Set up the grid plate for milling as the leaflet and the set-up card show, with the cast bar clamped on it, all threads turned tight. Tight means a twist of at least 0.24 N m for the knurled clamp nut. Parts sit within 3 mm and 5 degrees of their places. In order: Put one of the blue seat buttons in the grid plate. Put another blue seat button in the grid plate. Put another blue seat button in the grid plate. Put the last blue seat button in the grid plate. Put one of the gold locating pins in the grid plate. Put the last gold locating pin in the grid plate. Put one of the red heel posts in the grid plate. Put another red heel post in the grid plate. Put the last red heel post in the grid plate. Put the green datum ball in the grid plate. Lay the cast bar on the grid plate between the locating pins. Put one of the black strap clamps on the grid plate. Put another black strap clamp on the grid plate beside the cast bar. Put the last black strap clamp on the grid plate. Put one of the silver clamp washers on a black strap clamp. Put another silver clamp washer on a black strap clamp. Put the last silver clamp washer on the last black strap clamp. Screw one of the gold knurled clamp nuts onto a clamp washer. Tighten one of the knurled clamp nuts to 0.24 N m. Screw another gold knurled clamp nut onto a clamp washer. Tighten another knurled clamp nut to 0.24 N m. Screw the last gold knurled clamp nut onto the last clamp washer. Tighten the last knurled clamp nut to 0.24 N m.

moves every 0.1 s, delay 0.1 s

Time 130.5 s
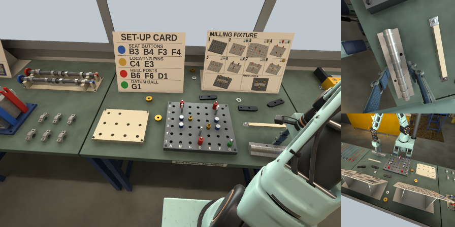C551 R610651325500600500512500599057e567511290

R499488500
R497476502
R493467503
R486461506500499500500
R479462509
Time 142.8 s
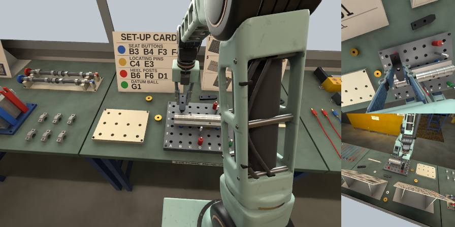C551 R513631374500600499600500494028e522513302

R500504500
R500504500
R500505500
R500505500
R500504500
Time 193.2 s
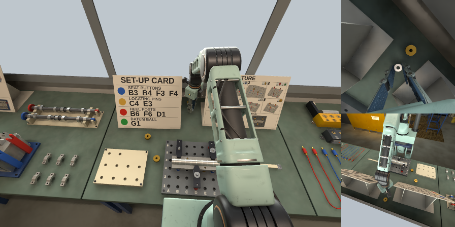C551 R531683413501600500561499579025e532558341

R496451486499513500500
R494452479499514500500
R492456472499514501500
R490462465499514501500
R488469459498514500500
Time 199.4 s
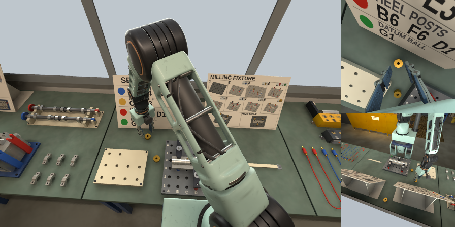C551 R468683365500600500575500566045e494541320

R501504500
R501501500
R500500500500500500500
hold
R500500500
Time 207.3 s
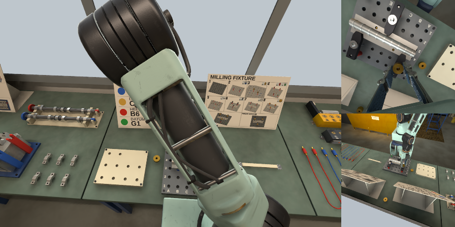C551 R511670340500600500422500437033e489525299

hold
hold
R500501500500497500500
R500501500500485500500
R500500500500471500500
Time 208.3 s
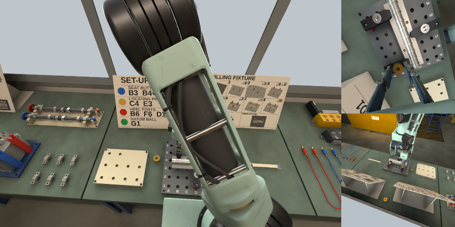C551 R510670340500600500502500400040e498521302

R501500500500445500500
R501500500500445500500
R500500500500445500500
R500500500500447500500
R500500500500446500500
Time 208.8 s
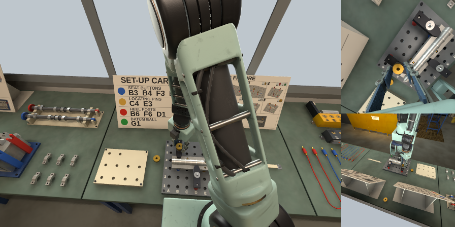C551 R511670340500600500587500450040e509519306

R500500500500445499500
R500500500500445499500
R499500500500446500500
R500499500500446500500
R500499500500447500500
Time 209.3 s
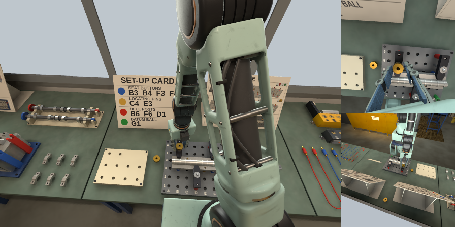C551 R511670340500600500587500549040e518518309

R500500500500447499500
R500501500500446499500
R500501500500445500500
R500500500500446500500
R500500500500447500500e513501504
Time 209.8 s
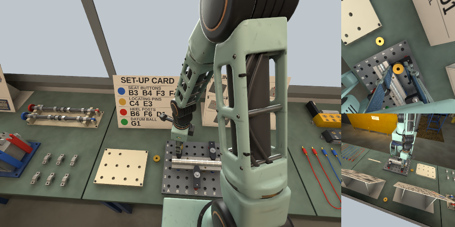C551 R511670340500600500504500600040e527518311

R500500500500446499500
R500500500500448499500
R500500500500454500500
R500500500500463500500
R500500499500479500500
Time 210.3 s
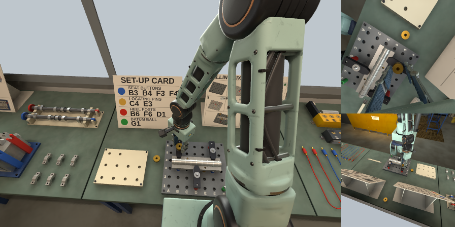C551 R511670340500600500422500562040e534519314

R500500499500493500500
R500500500
hold
R500500500500500500488
R500500500
hold
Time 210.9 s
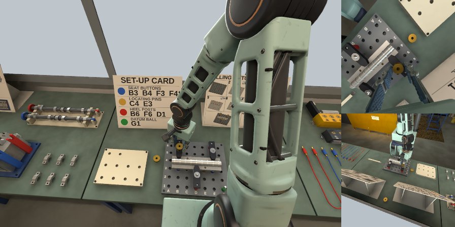C551 R511670340500600500414500552037e534519314

hold
hold
R500500500500501500492
R500500500500503500500
R500500500500515500500
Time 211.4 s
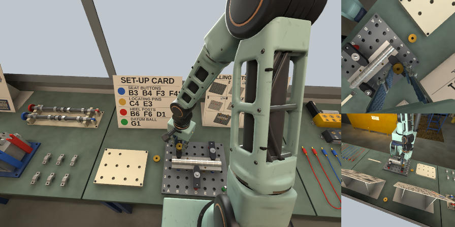C551 R511670340500600500415500552033e534519314

R500500500500529500500
R500500500500542500500
R500500500500551501500
R500500500500553501500
R500500500500554500500
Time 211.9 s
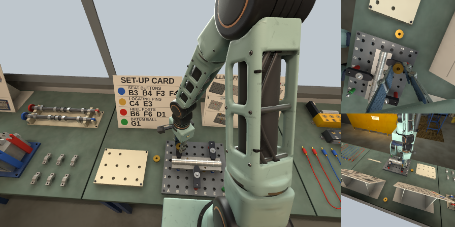C551 R511670340500600500468500595033e528518312

R500500500500554500500
R500500500500554500500
R500500500500553500500
R500500500500553500500
R500500500500554501500
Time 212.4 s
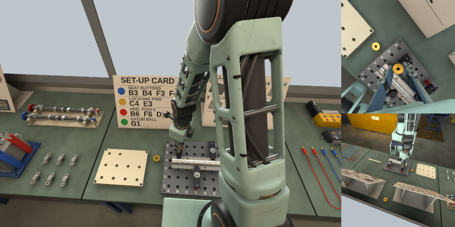C551 R511670340500600500564500577033e519518309

R500500500500553501500
R500500500500553501500
R500500500500553501500
R500500500500554501500e482502494
R500500500500554501500
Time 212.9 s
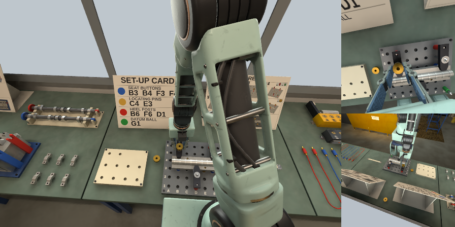C551 R511670340500600500599500487033e510519307

R500500500500554501500
R500500500500554501500
R500500500500554501500
R500500500500554500500
R500500500501555500500
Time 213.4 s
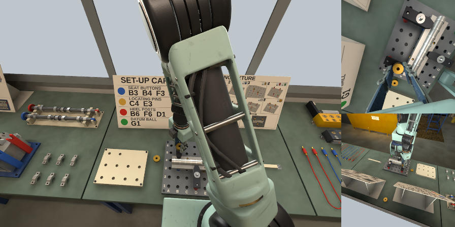C551 R511670340500600499541500409033e501521304

R500500500501552500500
R500500500500545500500
R500500500500536500510
R500500500500522500507
hold
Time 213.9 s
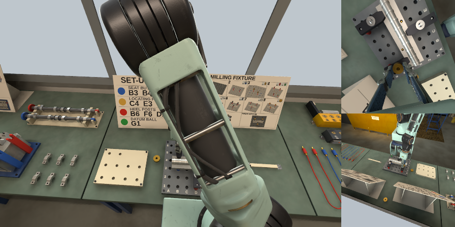C551 R511670340500600500460500408037e494523301

hold
hold
hold
R500500500500497500500
R500500500500485500500
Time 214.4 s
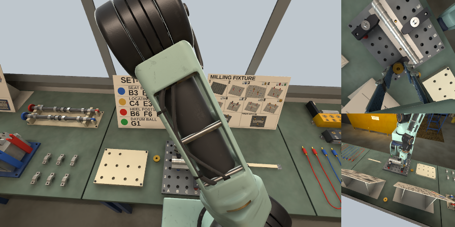C551 R511670340500600500460500409040e494523301

R500500500500471500500
R500500500500458500500
R500500500500449499500
R500500500500446499500
R500499501500447500500
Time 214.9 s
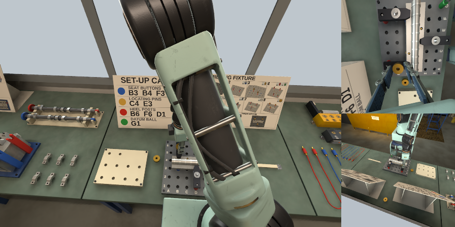C551 R510670340500600500537500407040e501521304

R501500500500447500500
R500500500500446500500
R500500500500446500500
R500500500500447500500
R500500500500446500500
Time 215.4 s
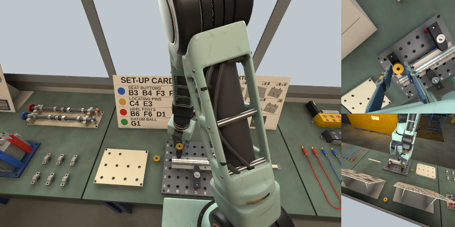C551 R511670340500600500598500482040e512519307

R500500500500447500500e512499504
R500500500500447499500
R500500500500447499500
R500500501500446500500
R500500500500447500500
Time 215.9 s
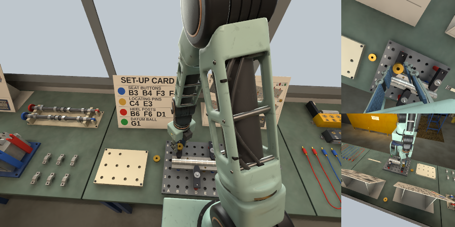C551 R511670340500600500568500574040e519518310

R500500500500446500500
R500500500500446499500
R500500500500446499500
R499500500500446500500
R500500500500446500500
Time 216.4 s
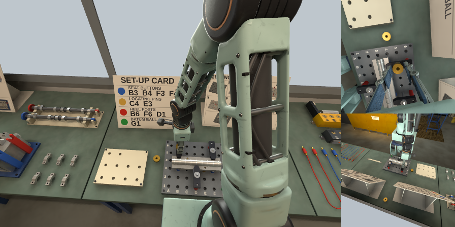C551 R511670340500600500473500596040e527518312

R501500500500447500500
R500500499500454500500
R500500499500464500500
R500500500500479500500
hold
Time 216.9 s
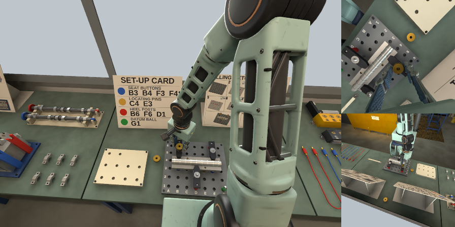C551 R511670340500600500415500552040e535520314

hold
hold
R500500500500500500488
hold
hold
hold
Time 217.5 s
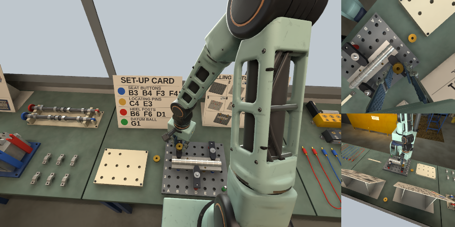C551 R511670340500600500414500552033e535520314

hold
R500500500500501500492
R500500500500509500500
R500500500500522500500
R500500500500536500500
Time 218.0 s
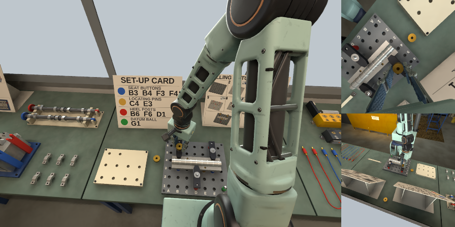C551 R511670340500600500420500560033e533519314

R500500500500546500500
R499500500500552500500
R499500500500554501500
R500500500500554501500
R500500500500553500500
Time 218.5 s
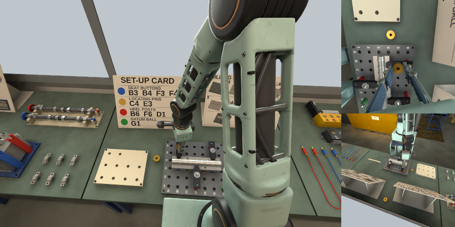C551 R511670340500600500498500600033e525518311

R499500500500553500500
R500500501500553500500
R500500501500554501500e482500495
R500500501500554501500
R500500501500554500500
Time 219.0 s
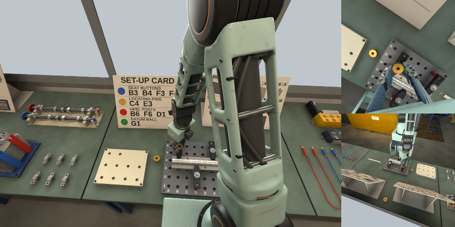C551 R511671340500600500584500555033e516518309

R500500501500554500500
R500500501500554501500
R500500501500554501500
R500500501500554500500
R500500501500553500500
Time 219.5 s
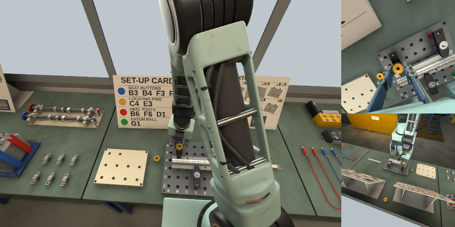C551 R510671340500600500591500458033e507520306

R501500501501554500500
R501500500501553500500
R501500500501553500500
R501500500500555500500
R501500500500550500500
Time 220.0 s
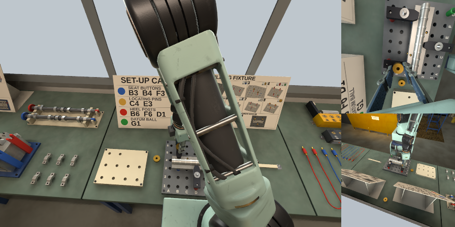C551 R511671340500600500512500401033e497522303

R501500500501542500500
R501500500501529500510
R501500500500514500507
hold
hold
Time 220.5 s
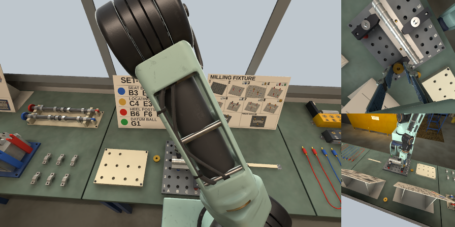C551 R511671340499600500458500409040e493524301

R499500499500492499500
R499500499500478499500
R500500500500463500500
R501500500500452500500
R501500501500448500500
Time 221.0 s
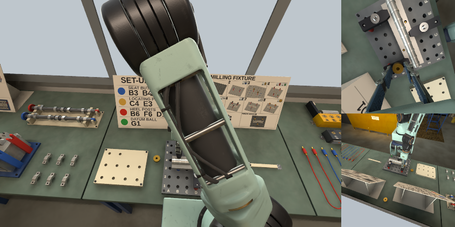C551 R511671340500600500496500400040e498522303

R500500500500446500500
R499500500500446500500
R500500500500446500500
R500500500500446500500
R500500500500447500500
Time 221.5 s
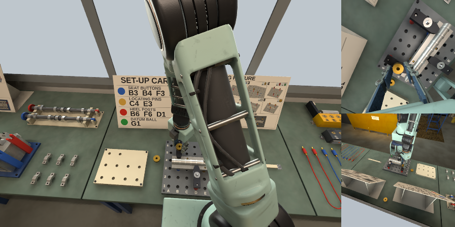C551 R511671340500600500583500445040e509519307

R500500500500447500500
R500500500500447499500
R500500500500447499500
R500500500500446500500e513499503
R500500501500446500500
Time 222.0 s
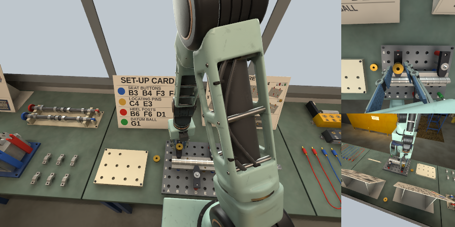C551 R511671340500600500591500541040e517518309

R500500500500446500500
R500499500500447500500
R500500500500446500500
R500500500500446499500
R500500500500446499500
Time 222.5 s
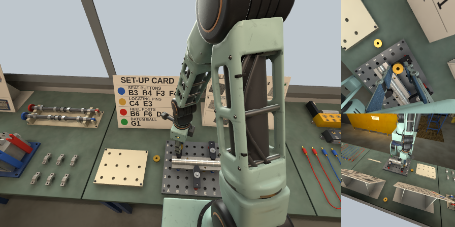C551 R511671340500600500513500599040e525518311

R500500500500446500500
R500500500500447500500
R500500500500451500500
R500500499500458500500
R500501499500471500500
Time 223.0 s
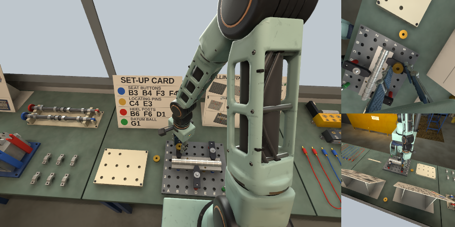C551 R511670340500600500426500567040e533519314

R500501500500487500500
hold
hold
hold
R500499500500500500488
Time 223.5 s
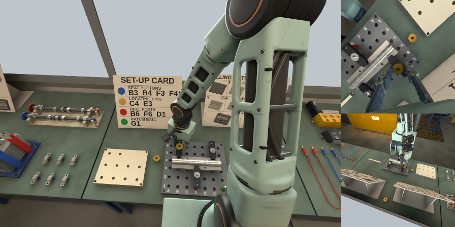C551 R511671340500600500415500552040e535520314

hold
hold
hold
hold
R500500500500500500492
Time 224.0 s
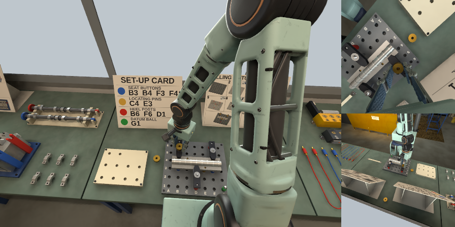C551 R511670340500600500415500552033e535520314

R500500500500508500500
R500500500500522500500
R500500500500536500500
R500500500500547500500
R500500500500553500500
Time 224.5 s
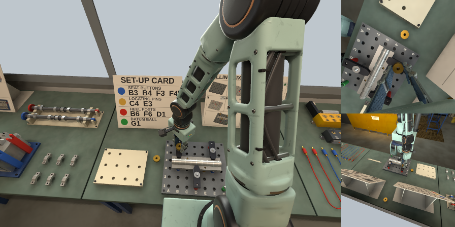C551 R511670340500600500449500586033e530519313

R499500500500554501500
R499500500500554501500
R499500500500554500500
R499500500500553500500e480499495
R500500501500554500500
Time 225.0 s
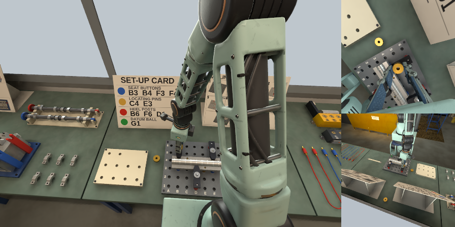C551 R511671340500600500547500588033e521518310

R500500501500554500500
R500500501500553501500
R500500501500553501500
R500500501500553501500
R500500501500554501500
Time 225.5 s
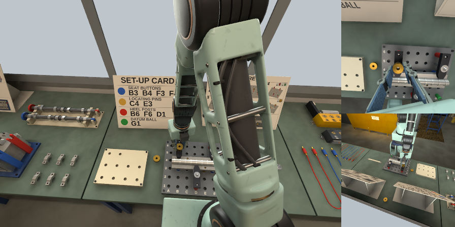C551 R511671340500600500600500507033e513519308

R500500501500554501500
R500500501500553500500
R500500501501554500500
R501500501501554500500
R501500500501554500500
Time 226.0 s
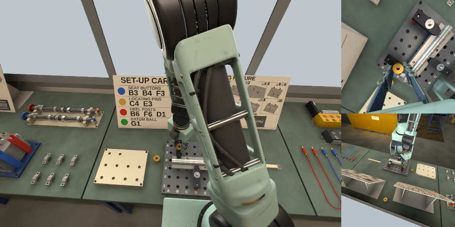C551 R511671340500600500558500419033e504520305

R501500500501554500500
R501500500501553500500e479507493
R501500500501550500500
R501500500500542500500
R501500500500529500510
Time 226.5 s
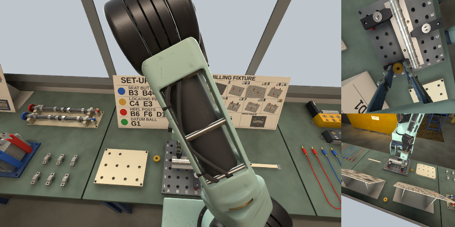C551 R511671340500600500469500405033e494523302

R501500500500513500507
hold
R500501499500500500500
R499501499500492499500
R500500500500478499500
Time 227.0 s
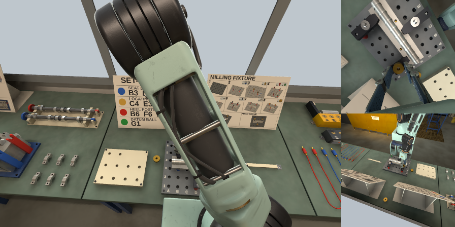C551 R511671340500600500462500408040e493524302

R500500500500463500500
R501500500500452500500
R500499500500448500500
R499499500500446500500
R500500500500446500500
